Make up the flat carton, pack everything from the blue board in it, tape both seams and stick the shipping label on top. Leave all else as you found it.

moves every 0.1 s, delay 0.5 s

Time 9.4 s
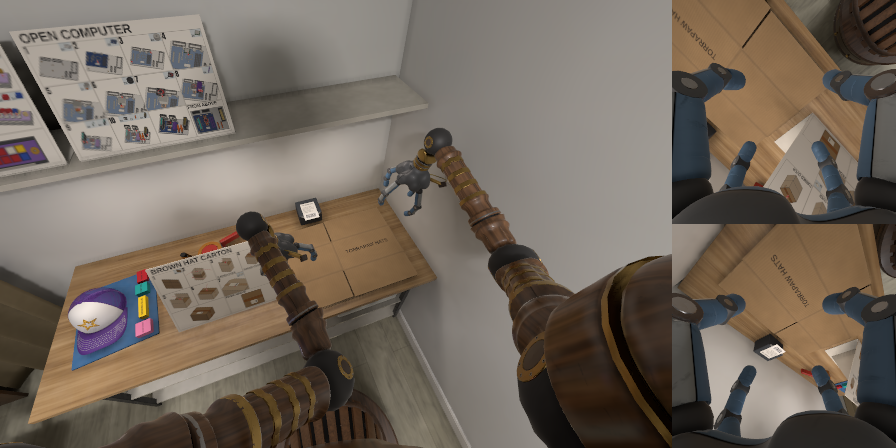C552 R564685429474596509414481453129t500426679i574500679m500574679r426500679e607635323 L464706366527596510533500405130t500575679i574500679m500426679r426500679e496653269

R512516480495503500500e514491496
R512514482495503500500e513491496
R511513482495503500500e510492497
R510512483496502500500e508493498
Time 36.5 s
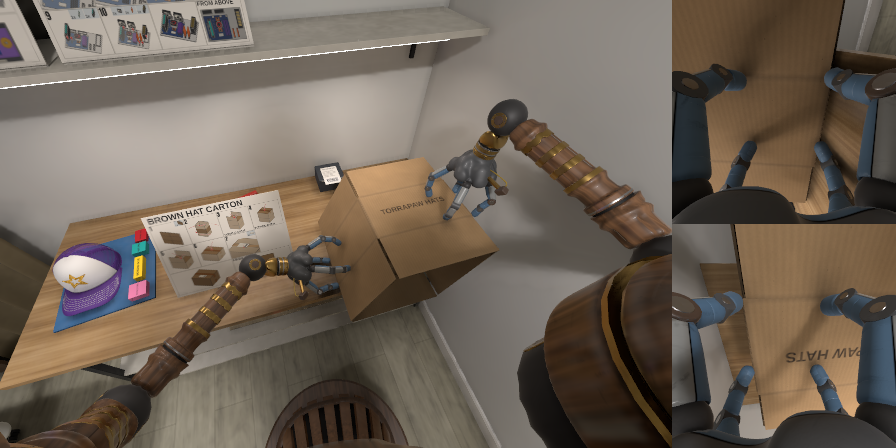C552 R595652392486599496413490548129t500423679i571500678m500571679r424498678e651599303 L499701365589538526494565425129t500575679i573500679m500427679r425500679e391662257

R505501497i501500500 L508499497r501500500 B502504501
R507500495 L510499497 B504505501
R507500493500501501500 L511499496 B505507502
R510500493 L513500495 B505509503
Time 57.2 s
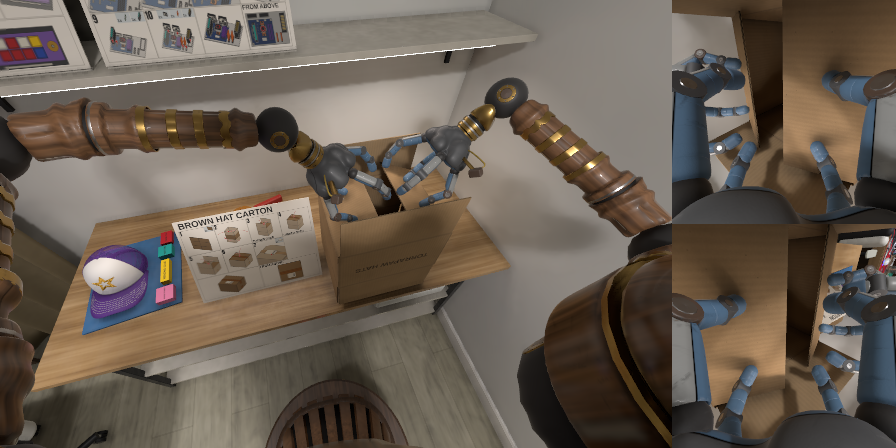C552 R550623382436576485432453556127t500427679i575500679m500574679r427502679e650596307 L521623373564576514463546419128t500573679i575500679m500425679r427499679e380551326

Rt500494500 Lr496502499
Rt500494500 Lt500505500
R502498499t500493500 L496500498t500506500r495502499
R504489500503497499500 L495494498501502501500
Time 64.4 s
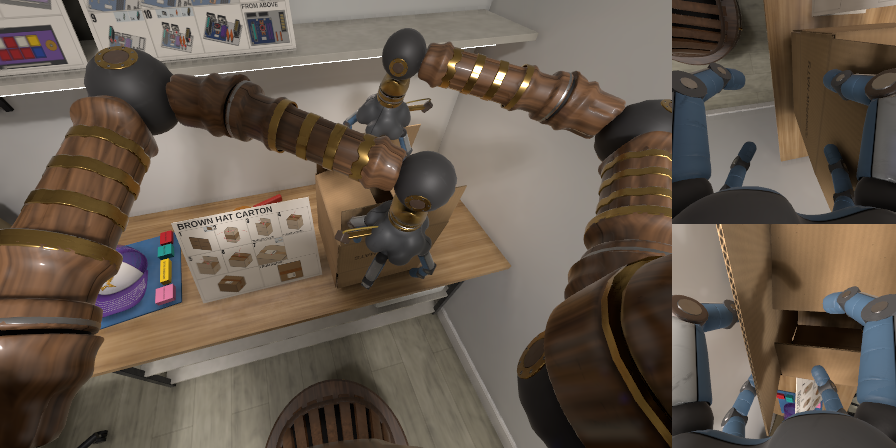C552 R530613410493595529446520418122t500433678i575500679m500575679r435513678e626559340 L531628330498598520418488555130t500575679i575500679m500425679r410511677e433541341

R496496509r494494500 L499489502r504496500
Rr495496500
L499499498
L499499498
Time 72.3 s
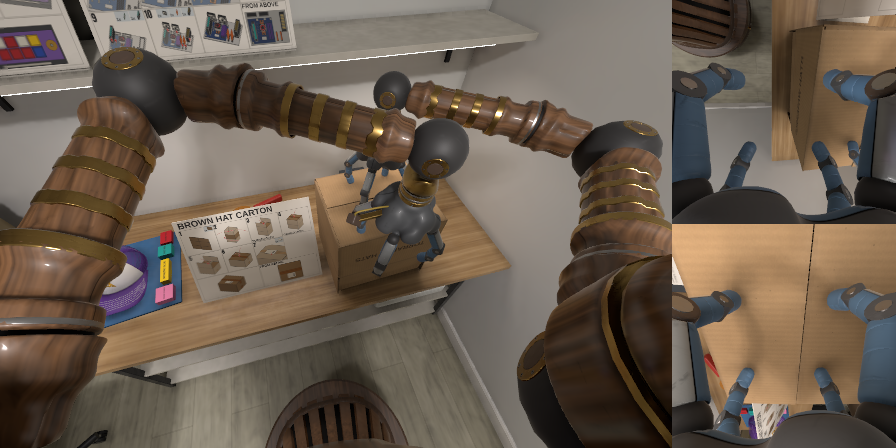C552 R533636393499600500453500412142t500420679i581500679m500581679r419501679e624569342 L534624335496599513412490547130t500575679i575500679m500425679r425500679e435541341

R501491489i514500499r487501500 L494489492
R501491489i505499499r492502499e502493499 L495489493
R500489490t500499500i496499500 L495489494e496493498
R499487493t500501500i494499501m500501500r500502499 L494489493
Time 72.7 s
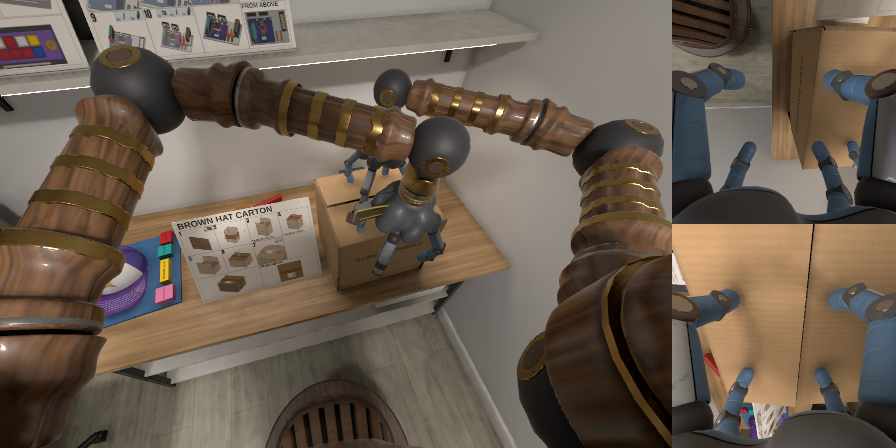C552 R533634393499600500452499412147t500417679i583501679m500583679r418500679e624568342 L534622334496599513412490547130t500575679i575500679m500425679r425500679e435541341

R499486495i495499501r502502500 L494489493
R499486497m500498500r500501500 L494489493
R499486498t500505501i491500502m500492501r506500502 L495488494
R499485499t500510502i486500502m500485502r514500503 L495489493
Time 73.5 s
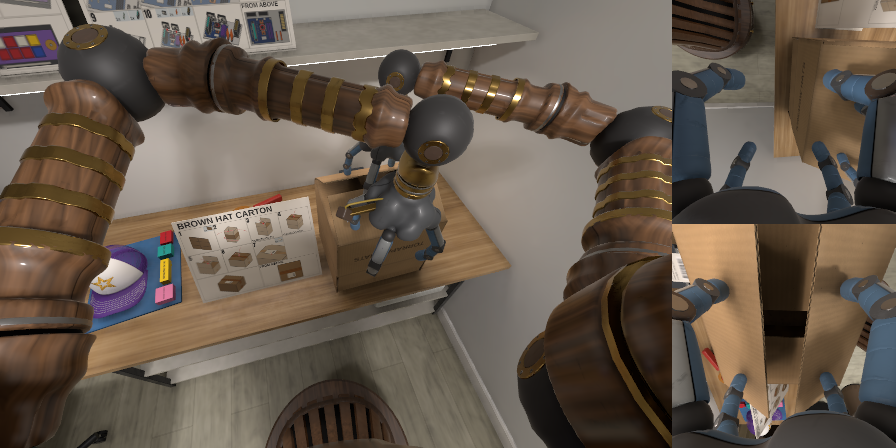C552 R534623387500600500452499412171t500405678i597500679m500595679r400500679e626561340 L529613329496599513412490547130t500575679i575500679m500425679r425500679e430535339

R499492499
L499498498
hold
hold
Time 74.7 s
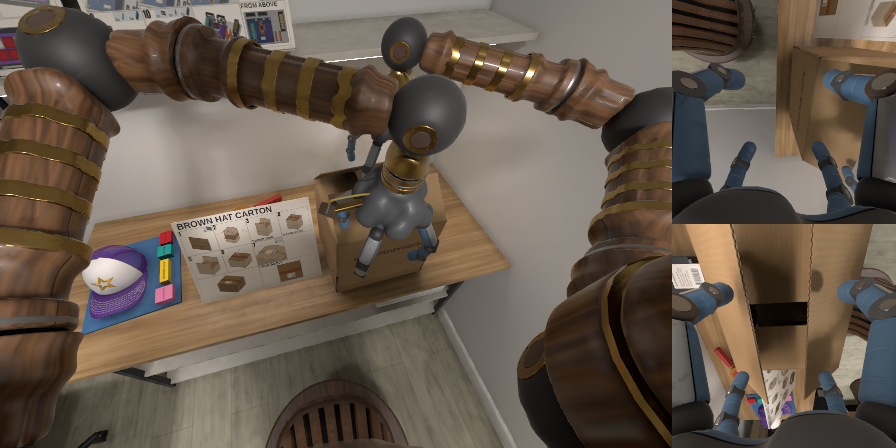C552 R534611387500600500442500418159t500412679i592500679m500591679r408500679e625554340 L522606325496599513412490547130t500575679i575500679m500425679r425500679e423530337

R507499487502537501500t500508500i488500500m500488500r512500500 L451530500493501500500e447528478
R506499487502537501500t500508500i488500500m500488500r512500500 L451529500494501499500e451529474
R505499486502537502500t500510500i488500500m500488500r512500500 L451530501494501499500e452529471
R505499487502537502500t500511500i488500500m500488500r512500500 L451530501494501499500e456524468
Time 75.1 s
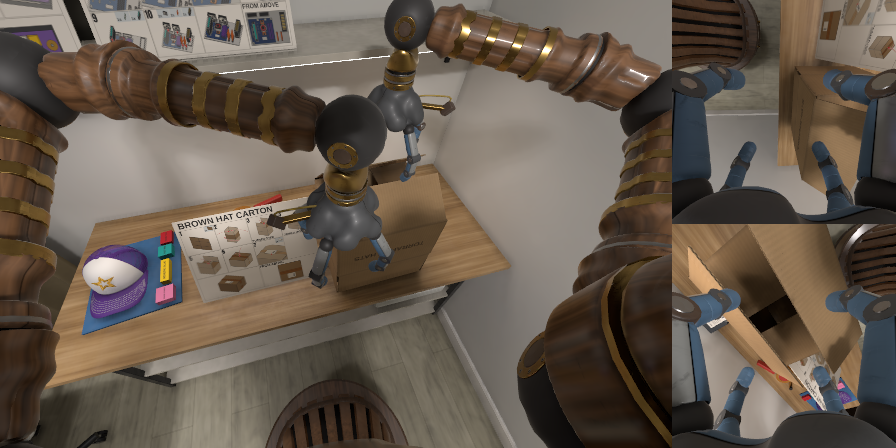C552 R534602386501600503409502458137t500419679i576500679m500575679r422500679e626545338 L501613323498600508413494549130t500575679i575500679m500425679r425500679e401536333

R506499488502537502500t500512500i488500500m500488500r513500500 L451529501494501499500
R506500487502537503500t500513500i488500500m500488500r513500500e507490490 L451529501494501499500
R506499488503537503500t500513500i488500500m500488500r513500500 L452529502494501499500
R506499488503537503500t500513500i489500500m500494500r512500500 L452530501494501499500
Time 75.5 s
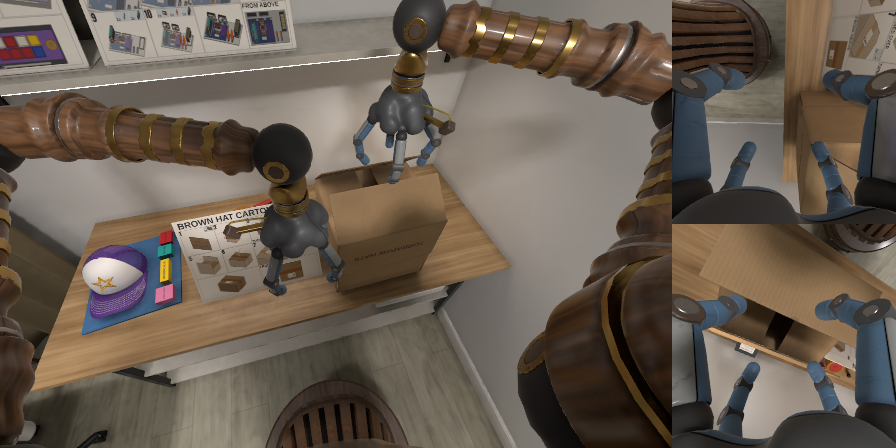C552 R538601381502600506401501515113t500428679i562500679m500561679r436500679e630540333 L480627324500600497414501551130t500575679i575500679m500425679r425500679e377549323

R506499488502537503500t500513500i494500500m500495500r506500500e505489491 L452530501494501499500e475516467
R506499489502537504500t500504499i496500499m500496499r505500499e503487491 L452530502494501500500e479512471
R506499489503537504500t500510496i483500494m500482494r517500494e504488490 L452529502494501500500e483513472
R506499489503537504500t500505500i499500500m500498500r502500500e504489490 L452529501494501499500e486514472
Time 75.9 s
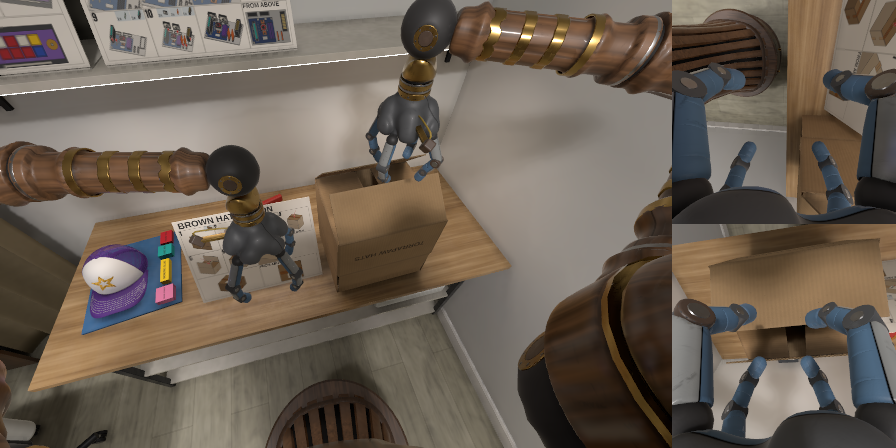C552 R540601376503600509426496567083t500444679i547500679m500546679r452500679e634535328 L459640325502599487415508552130t500575679i575500679m500425679r425500679e357560308

R505499488503537505500t500507498i493500497m500494498r507500497e506505496 L452530501494501499500e488513476
R506499488503537505500t500498502i507500503m500507503r493500503e507512498 L452529501494501499500e491512481
R506500489503534504500t500499501r495500502 L455527502495501500500e494511485
R506500491503531504500r494500502 L460525501495501500500e496511489
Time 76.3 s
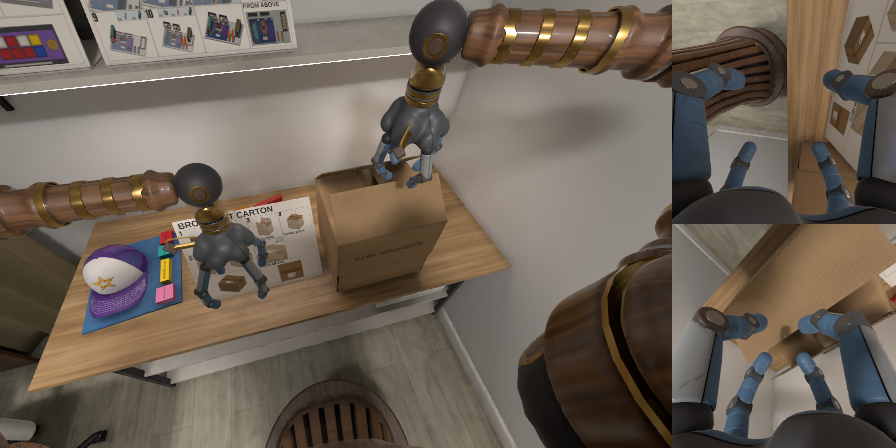C552 R543601372504599511474490596060t500459679i537500679m500538679r462500679e637529323 L438654326504597477416516552130t500575679i575500679m500425679r425500679e345568292

R504499492502525504500 L469519500496501500500e499506496
R503499494501517503500 L479513500498500500500
R503499496501509501500 L490506500
R502500498
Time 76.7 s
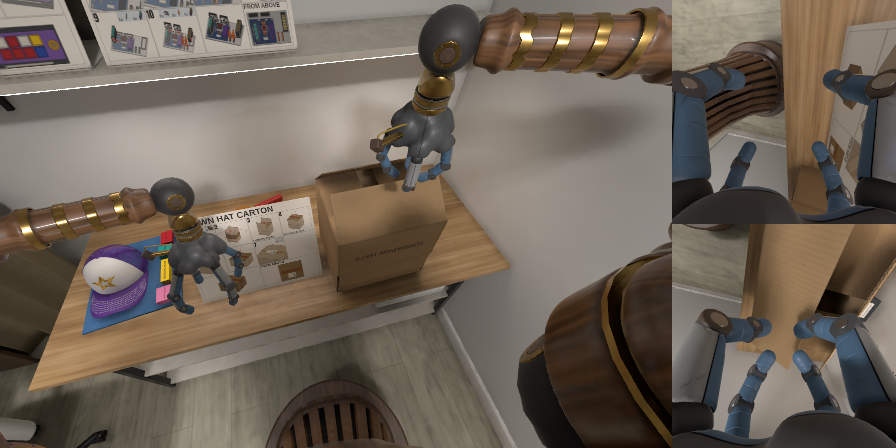C552 R546601367504599514532485594047t500465677i530500677m500531677r470500677e640529320 L417667327506594467418524552130t500575679i575500679m500425679r425500679e339574280

hold
hold
hold
hold
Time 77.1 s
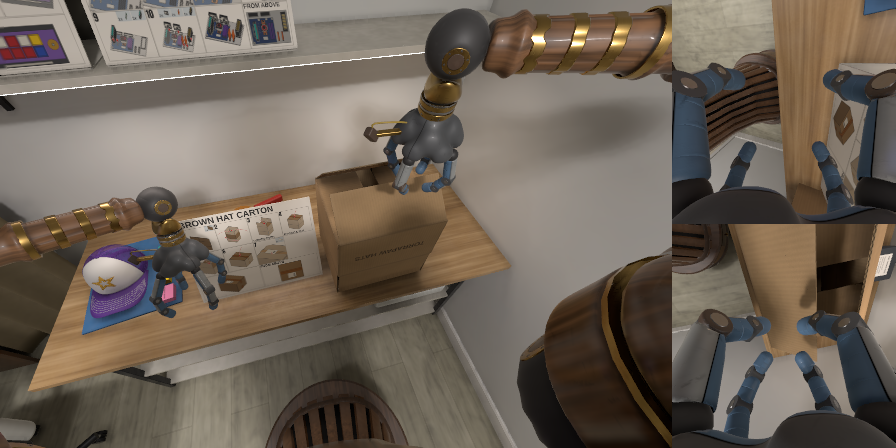C552 R547601364505599516565485574053t500463679i535500679m500536679r464500679e642526316 L402676328508592461419528551130t500575679i575500679m500425679r425500679e337578276

R501499499
L501499500
hold
L501499499
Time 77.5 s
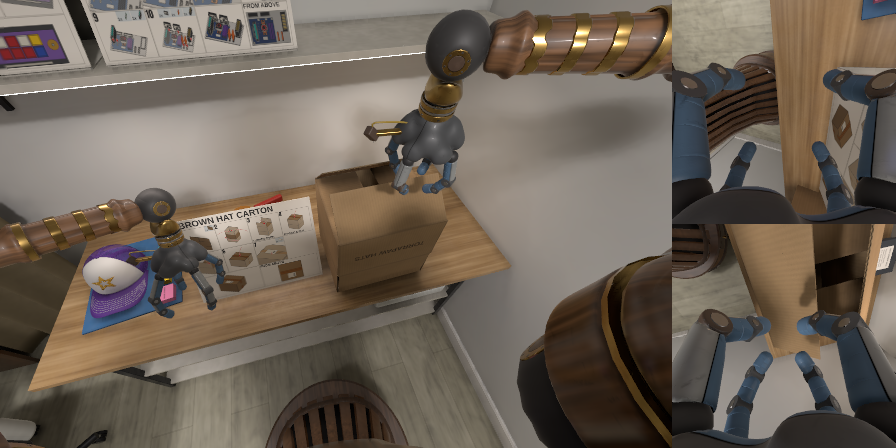C552 R548601364505599516567485572053t500463679i535500679m500536679r464500679e642525316 L402677328507592461418528551130t500575679i575500679m500425679r425500679e337578276

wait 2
B501502503
B502508513
B504517527
B506525540
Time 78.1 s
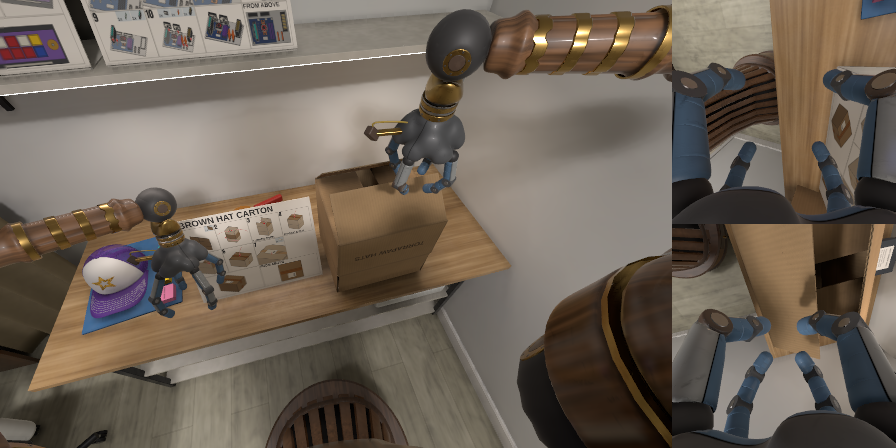C552 R548601364505599516567485572053t500463679i535500679m500536679r464500679e642525316 L402677328507592461418528551130t500575679i575500679m500425679r425500679e337578276

R494498498 L495502499500500499500 B507532551
B508539560
B509543567
B509545571
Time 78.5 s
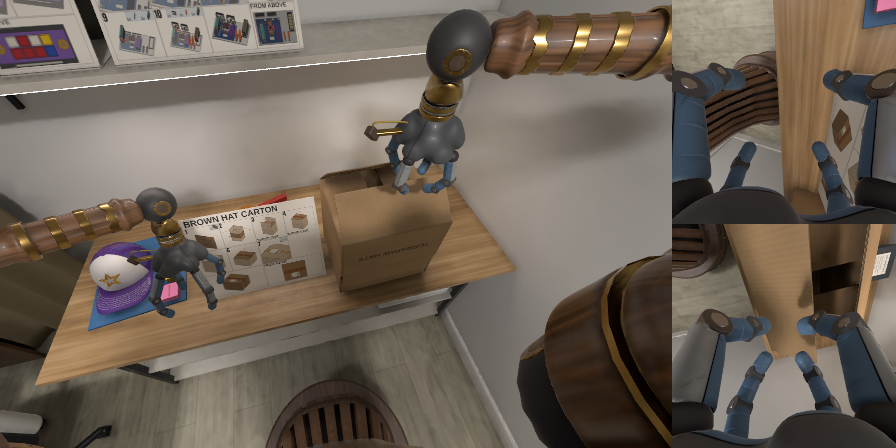C552 R547601364505599516567485572053t500463679i535500679m500536679r464500679e642526314 L401676328506592461418527551130t500575679i575500679m500425679r425500679e337578278

B509545572
B508544570
B508542566
B508537559
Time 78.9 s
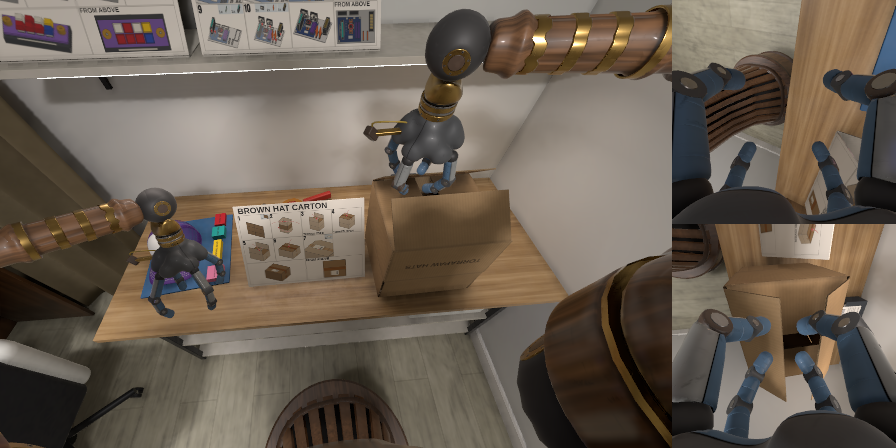C552 R548601364505599516567485573053t500463679i535500679m500536679r464500679e646525312 L401677328507592461419528551130t500575679i575500679m500425679r425500679e341578280

B507531550
B505523538
B503515524
R505500499 B502506511
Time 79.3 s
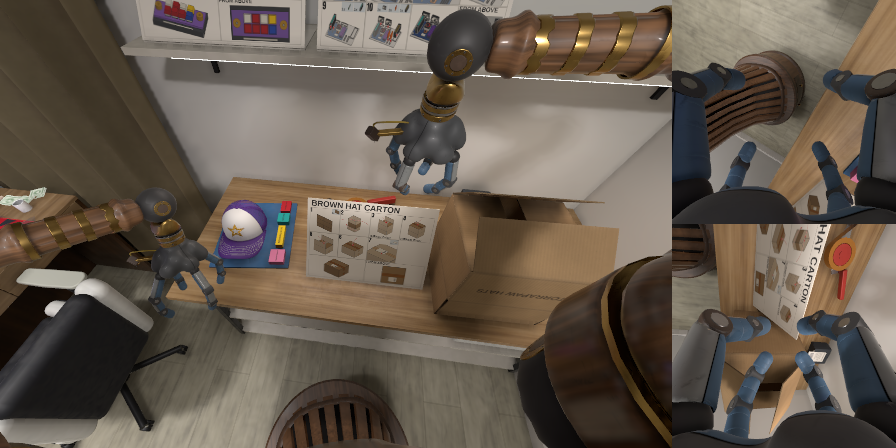C552 R548601364505599516567485572053t500463679i536500679m500536679r464500679e647525311 L402677327507592461419528551130t500575679i575500679m500425679r425500679e342578280

L503498499
hold
hold
hold
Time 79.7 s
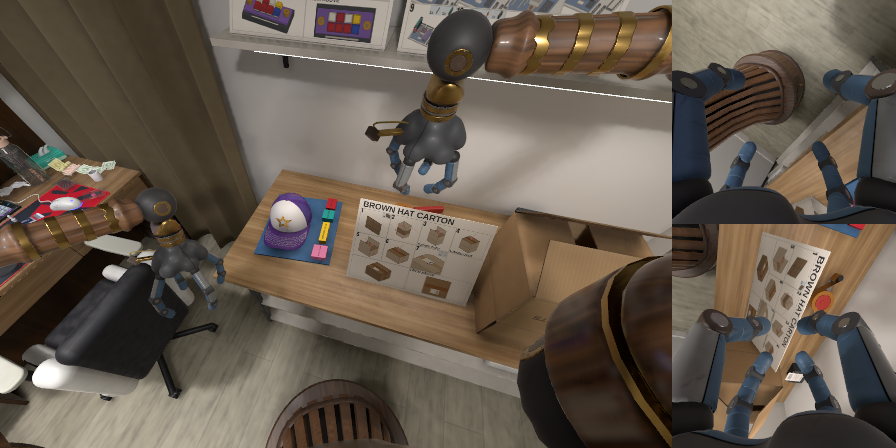C552 R549600364506599516567484572053t500463679i536500679m500536679r464500679e646525314 L403677328508592461419528551130t500575679i575500679m500425679r425500679e341578277

hold
hold
hold
hold
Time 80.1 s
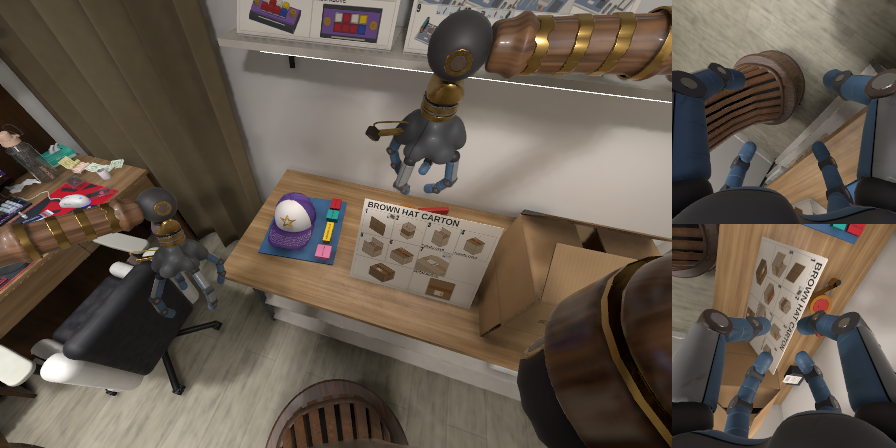C552 R548601364505599516567485572053t500463679i536500679m500536679r464500679e641526315 L402676328507592461419528551130t500575679i575500679m500425679r425500679e337578276

hold
R501495499e499497503 L501495499e501497502
R500487499e498489503 L500487499e501489502
R500482498e498483502 L500482499e501483502
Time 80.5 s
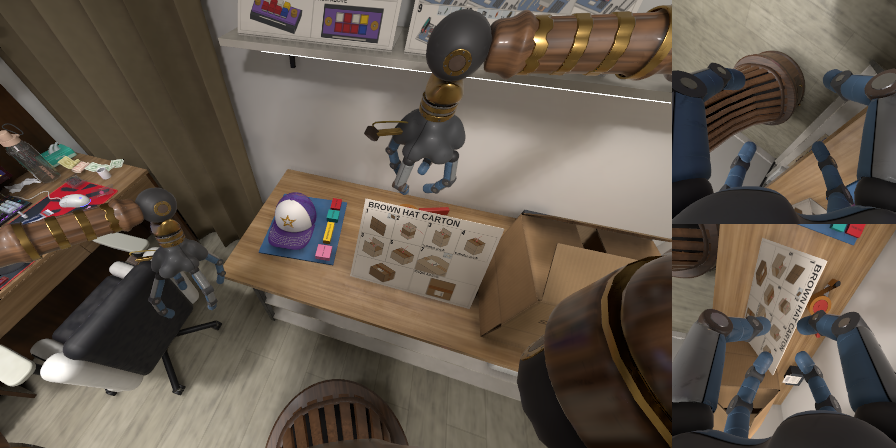C552 R548601364505599516567484572053t500463679i536500679m500536679r464500679e642525316 L402677328507592461419528551130t500575679i575500679m500425679r425500679e338578276

R500482498e498483502 L500482499e501483503
R500486499e499488503 L500486499e501488503
hold
hold
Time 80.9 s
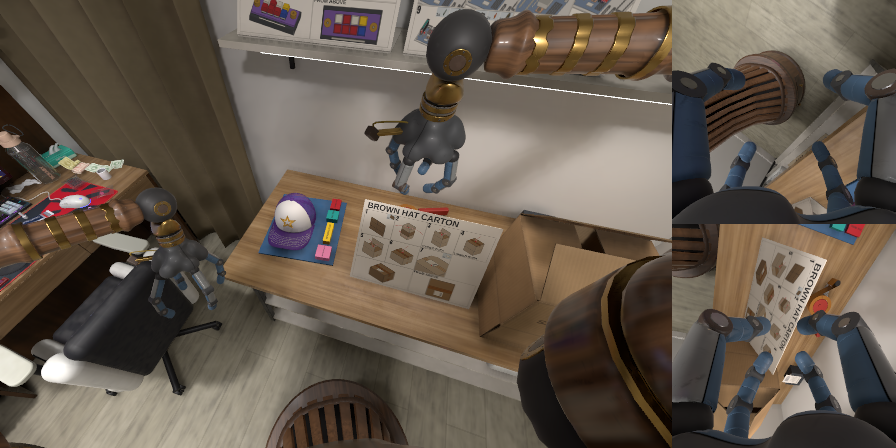C552 R548601364505599516567485572053t500463679i536500679m500536679r464500679e642526316 L402677328507592461419528551130t500575679i575500679m500425679r425500679e337579276

R501500499
hold
hold
R507506505503500499500
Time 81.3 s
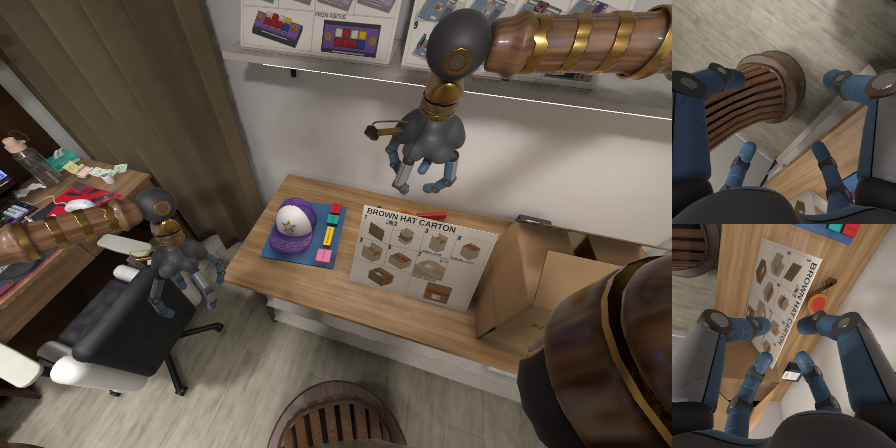C552 R548601364505599516567485572053t500463679i536500679m500536679r464500679e642526316 L402677328507592461419528551130t500575679i575500679m500425679r425500679e337578276

R515514513506500498500
R523522521508500498500
R529528527511500497500e512515492
R534533530513500496500e513516491
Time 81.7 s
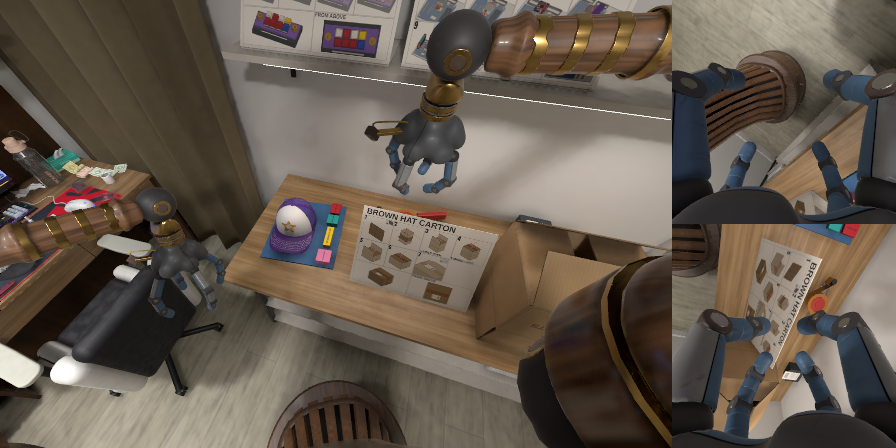C552 R548601364505599516567485572053t500463679i536500679m500536679r464500679e642525316 L402677328507592461419528551130t500575679i575500679m500425679r425500679e337578276

R535534531514500496500e513519491
R535534532515500496500
R534534533514500496500
R533536533511500497500e511530495
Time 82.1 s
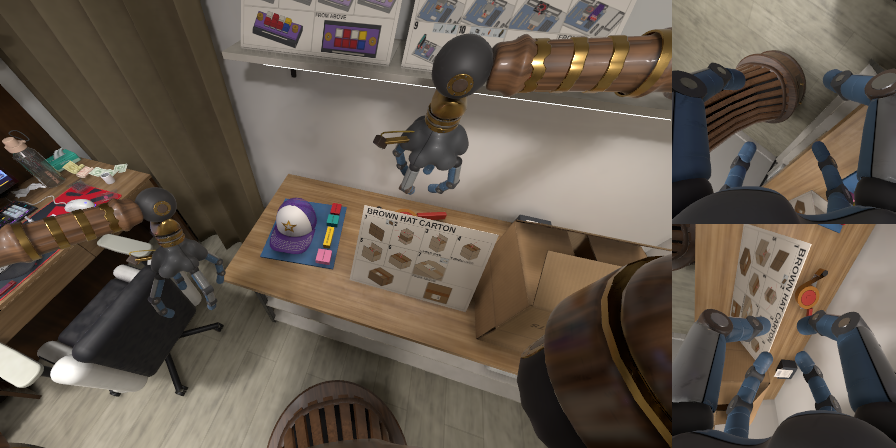C552 R556608372508596525567476570053t500463679i536500679m500536679r464500679e645529314 L402677328507592461419528551130t500575679i575500679m500425679r425500679e338578276

R531538533508500498500e508531498
R528540533503500499500e504531503
R525542534499500501500e499528508
R523543534496500502500e495526512 L500500499
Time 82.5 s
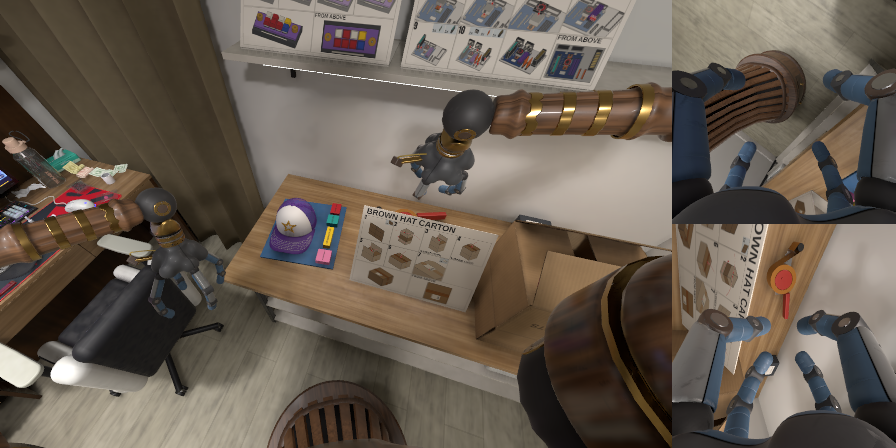C552 R571624387515589543565458564053t500463679i536500679m500536679r464500679e651537309 L402677328507592461419528551130t500575679i575500679m500425679r425500679e337578276

R522543534494500502500e492527516
R520544533492500503500e487526521
R518546531490500504500e484525524
R515548528487500505500e478529529
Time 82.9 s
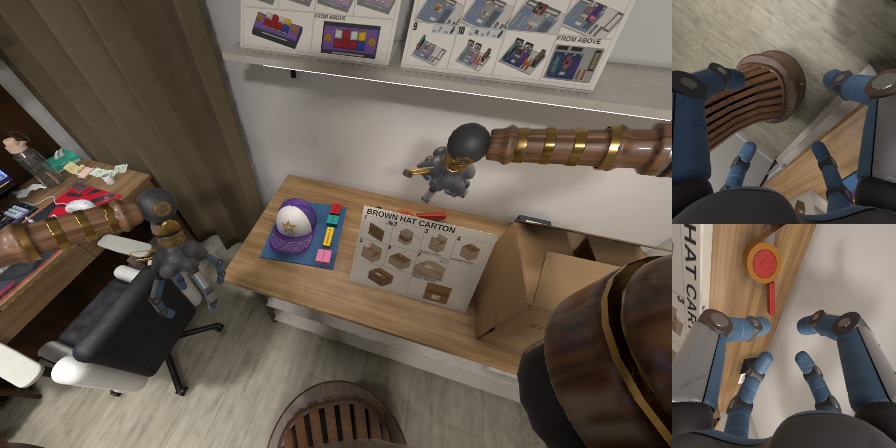C552 R585641403517585549564453561053t500463679i536500679m500536679r464500679e654551308 L402677328507592461419528551130t500575679i575500679m500425679r425500679e337578276

R511546526484500505500
R508543522484500505500
R506539519485500505500
R505533516487500504500
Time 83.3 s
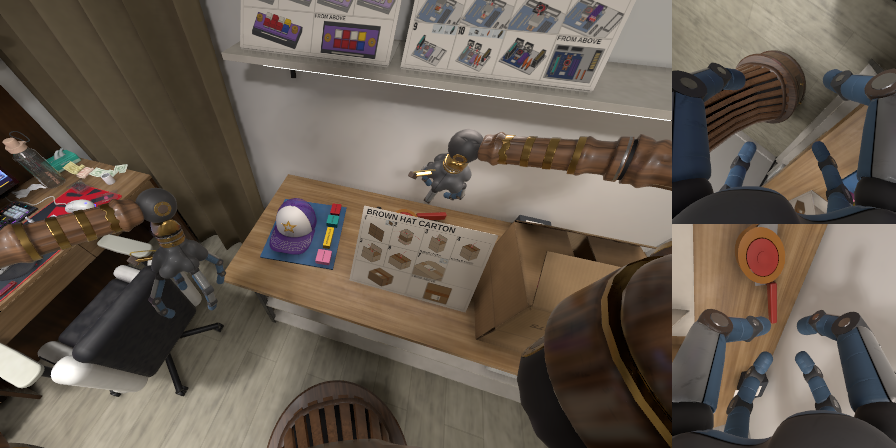C552 R594661417513591539566463565053t500463679i536500679m500536679r464500679e651561314 L402677328507592461419528551130t500575679i575500679m500425679r425500679e337578276

R503528513489500503500e463525528
R503520509492500502500e469518521
R501509504496500501500e481511512
hold
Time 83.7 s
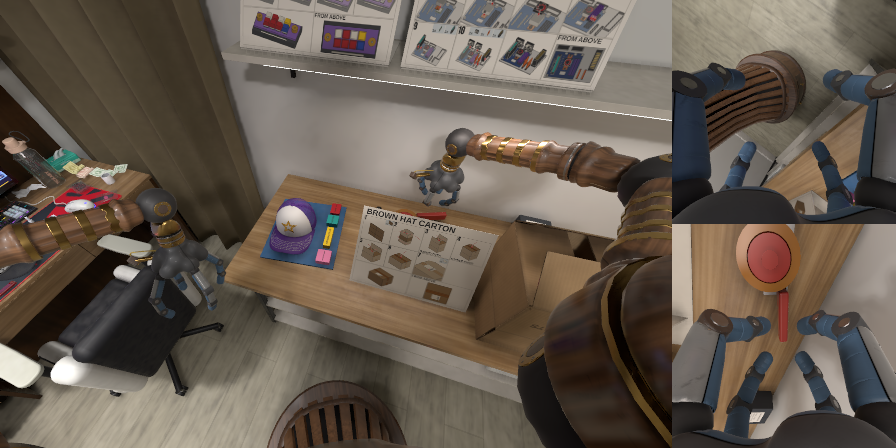C552 R599682428505599516568485572053t500463679i536500679m500536679r464500679e641575326 L402677328507592461419528551130t500575679i575500679m500425679r425500679e337578276

hold
hold
hold
hold
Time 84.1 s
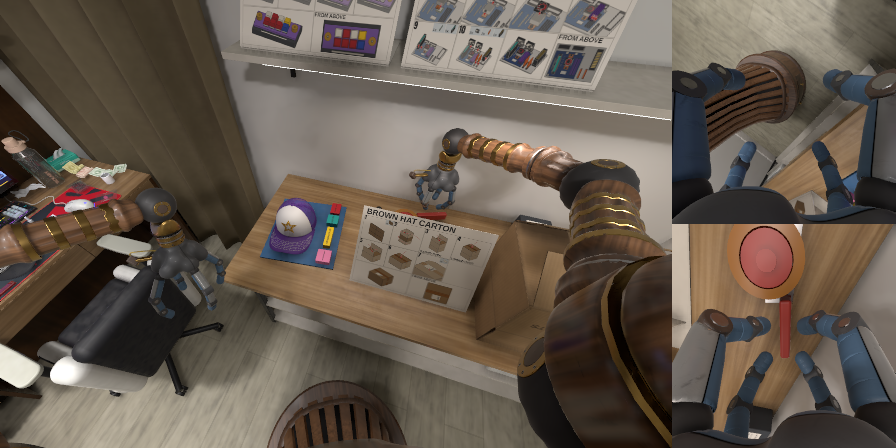C552 R601694432500600500568500573053t500463679i536500679m500536679r464500679e627585337 L402677327507592461419528551130t500575679i575500679m500425679r425500679e337578275

hold
R499499499
hold
hold
R500508499
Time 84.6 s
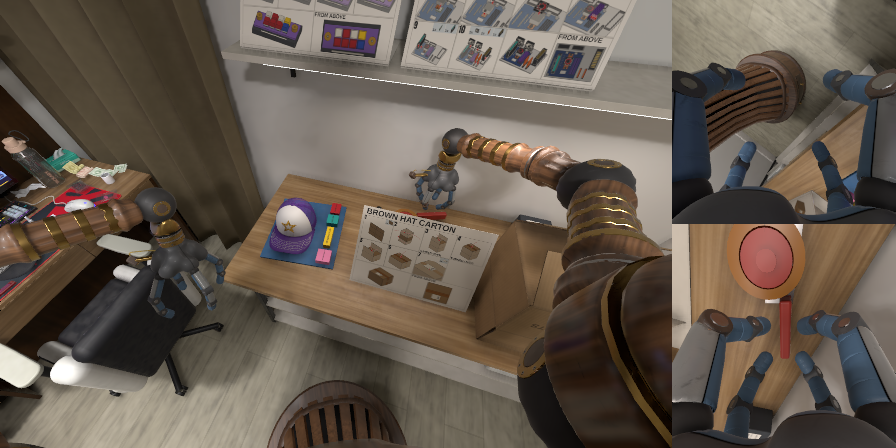C552 R601694433500600500568500573053t500463679i536500679m500536679r464500679e626586338 L402676328507592461419528551130t500575679i575500679m500425679r425500679e337578276

R500519499
R500526499
R500527499
R500523499e486513505
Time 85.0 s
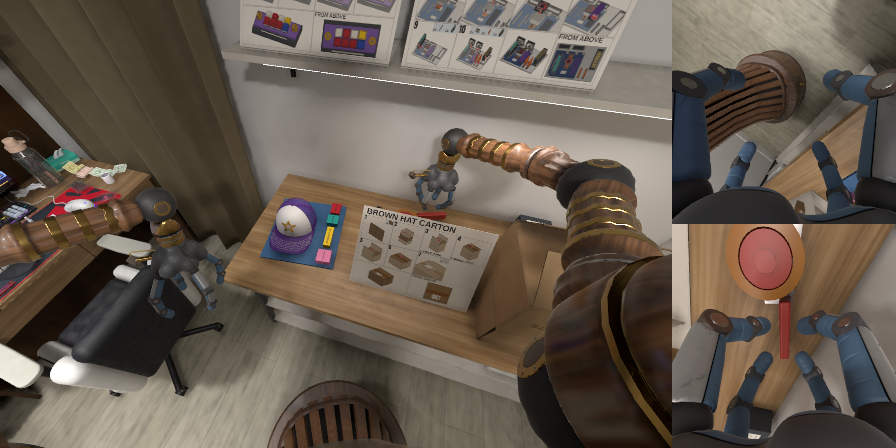C552 R600694433500600500568500573053t500463679i536500679m500536679r464500679e626586338 L402677328507592461419528551130t500575679i575500679m500425679r425500679e337578275

R500518499
R500515499
R500516498
R500514499
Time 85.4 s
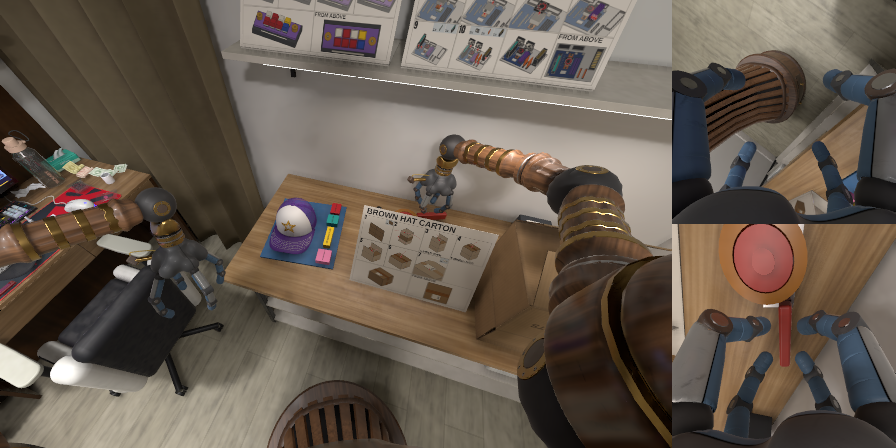C552 R601701433500600499568501573053t500463679i536500679m500536679r464500679e624591338 L402677328507592461419528551130t500575679i575500679m500425679r425500679e337578276

R500512499
R499507498
hold
hold
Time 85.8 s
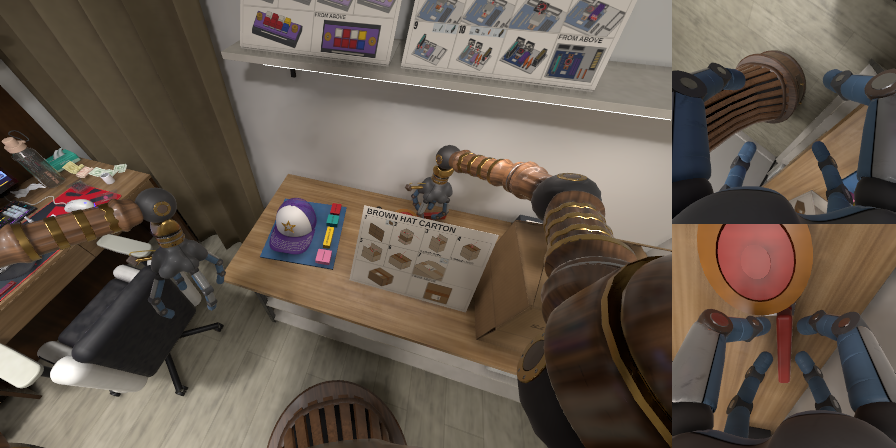C552 R601711433500600499568501573053t500463679i536500679m500536679r464500679e620596339 L402677328507592461419528551130t500575679i575500679m500425679r425500679e337578275

hold
hold
hold
R500498499
